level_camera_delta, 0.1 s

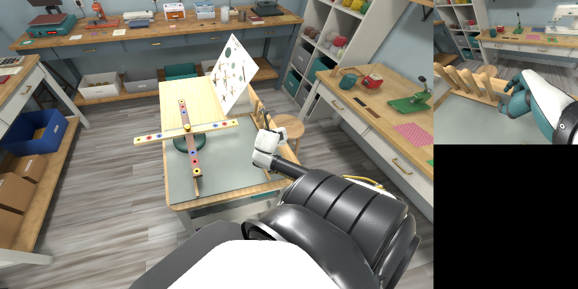R 243 603 536, -14 79 60, 97 0 23, 17, tips 15 25 124, 15 70 125, 6 44 75, -10 40 66, -21 39 60. Base. Head -37 52. Camera 668, 0 78 62, 100 0 0

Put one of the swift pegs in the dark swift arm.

R499501504500500500499t500500500i500500500m500500500r500500500l500500500 B500500500
